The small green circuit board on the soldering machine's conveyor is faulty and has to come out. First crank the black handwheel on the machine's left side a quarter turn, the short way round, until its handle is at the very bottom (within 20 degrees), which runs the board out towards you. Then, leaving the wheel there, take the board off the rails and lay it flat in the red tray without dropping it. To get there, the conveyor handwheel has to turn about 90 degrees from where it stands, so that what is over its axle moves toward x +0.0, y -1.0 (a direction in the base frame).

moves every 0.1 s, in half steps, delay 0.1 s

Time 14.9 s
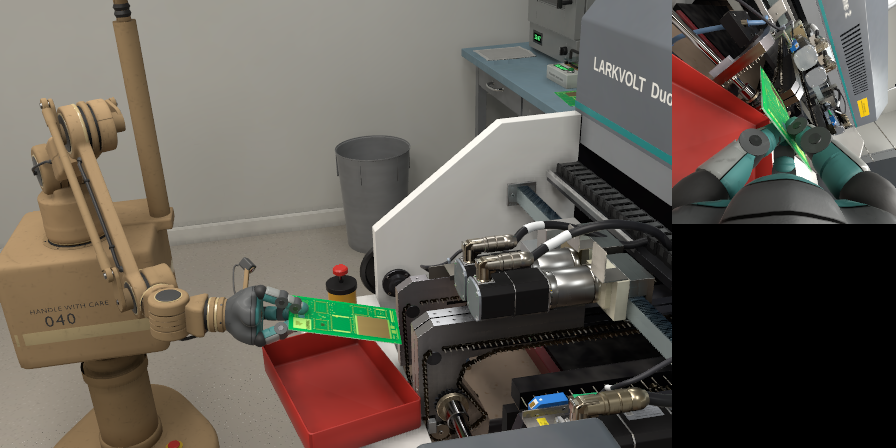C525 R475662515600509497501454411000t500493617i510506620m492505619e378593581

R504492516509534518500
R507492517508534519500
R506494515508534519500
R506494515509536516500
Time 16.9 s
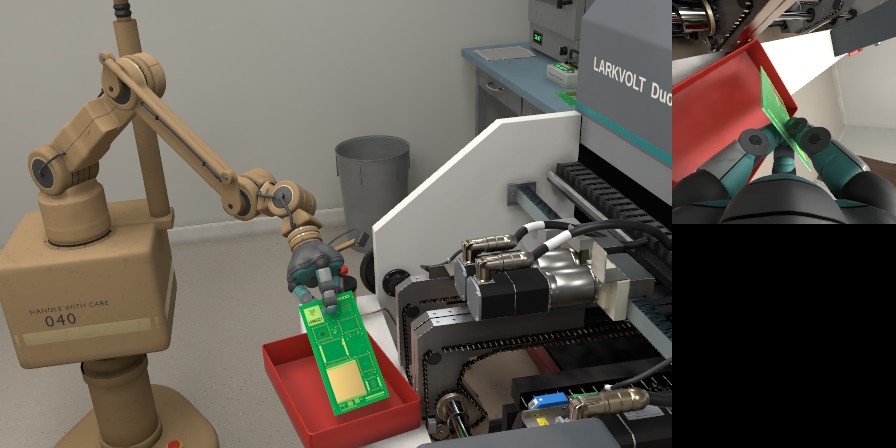C525 R488662520526560424430458442000t500493617i510506620m492505619e396579610

hold
hold
hold
R502512495
R504524488499500503500
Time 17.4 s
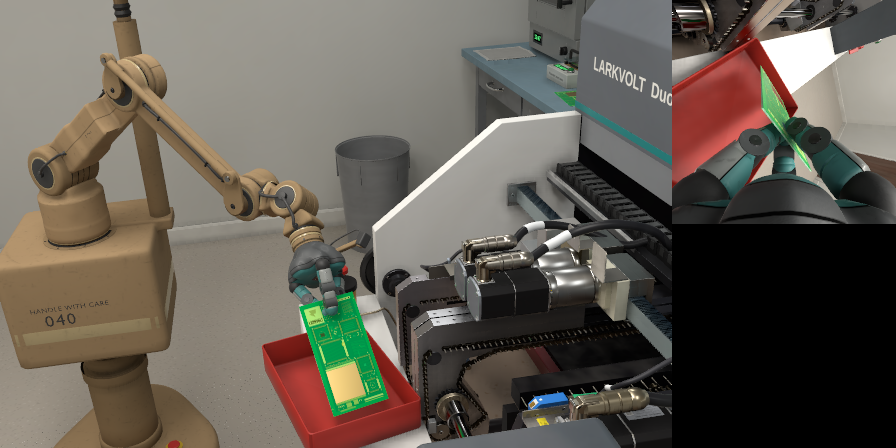C525 R488663520526560424429458443000t500493617i510506620m492505619e396580610

R505532485
R505532485499498503500
R505530485501498502500
R505532485502498504500
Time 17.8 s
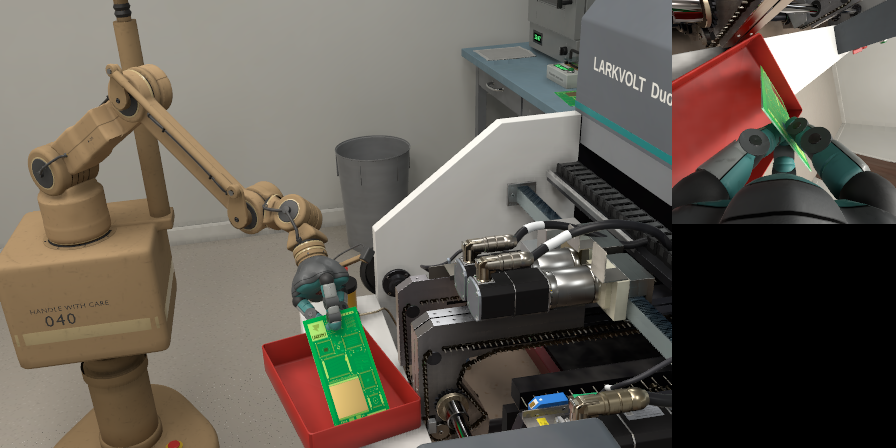C525 R490669517525560424431457443000t500493617i510506620m492505619e399584608

R505530485
R504526488499500503500
R501514493
hold
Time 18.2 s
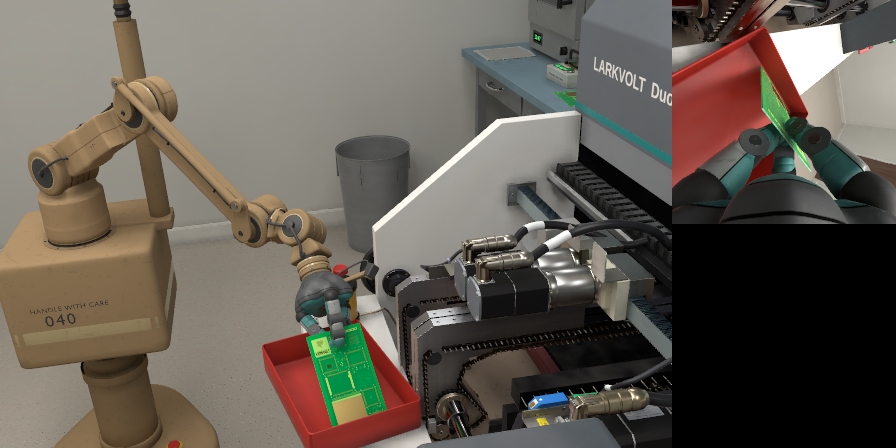C525 R491675514524561424432455442000t500493617i510506620m492505619e401590605

hold
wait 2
R500502504503500501500t500511492i485491487m514492488
R499508507505500502500t500501500i499500500m501500500
R496514512507500501500t500499500i501500499m499500499
